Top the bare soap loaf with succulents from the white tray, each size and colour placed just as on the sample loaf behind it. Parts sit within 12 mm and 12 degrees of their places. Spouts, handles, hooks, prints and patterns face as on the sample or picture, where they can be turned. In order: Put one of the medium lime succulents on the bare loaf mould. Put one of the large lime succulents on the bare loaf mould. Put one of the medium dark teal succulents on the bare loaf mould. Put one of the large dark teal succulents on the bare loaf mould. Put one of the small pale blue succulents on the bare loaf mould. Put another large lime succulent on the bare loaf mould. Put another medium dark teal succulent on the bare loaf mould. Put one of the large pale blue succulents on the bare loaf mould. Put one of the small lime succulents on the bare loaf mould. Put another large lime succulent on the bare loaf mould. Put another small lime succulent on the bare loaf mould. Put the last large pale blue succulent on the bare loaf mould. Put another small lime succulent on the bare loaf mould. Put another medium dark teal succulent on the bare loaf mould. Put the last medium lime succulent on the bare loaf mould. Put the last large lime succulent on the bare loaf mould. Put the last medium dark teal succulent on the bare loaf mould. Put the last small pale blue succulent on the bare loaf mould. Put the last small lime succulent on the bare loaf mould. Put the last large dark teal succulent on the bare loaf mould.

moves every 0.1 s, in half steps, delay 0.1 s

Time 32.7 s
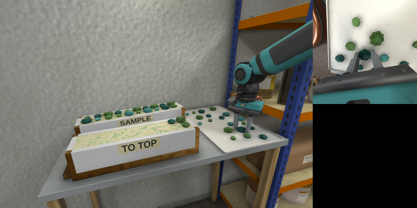C519 R584581392500600499432500573034

R488438492
R468436484500496500500
R447444478500494500500
R420452468500490500500
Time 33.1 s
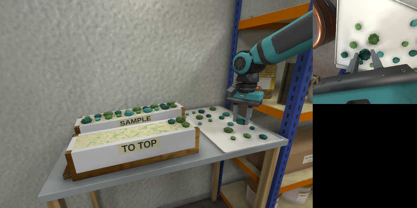C519 R580571390500600500431500572034

R402456461500490500500
R388456456500488500500
R386456454501488501500
R386454454501488501500
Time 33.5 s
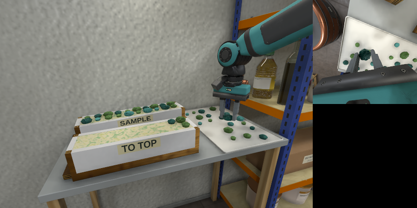C519 R562563384501600500426501567034

R386454454499488501500
R386456453498488501500
R385462455498488501500
R383472453500488503500
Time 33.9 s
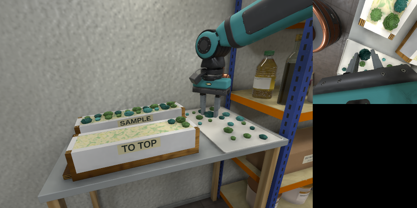C519 R541555375501600500421501562034

R383486453498488501500
R391498456498488501500
R405506462500490500500
R429506471501492502500
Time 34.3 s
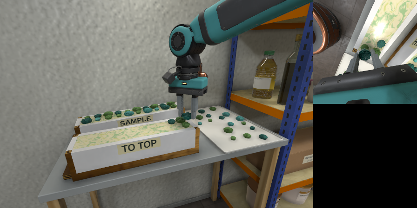C519 R521553367501600500417501555034

R455504479
R479502490
hold
hold
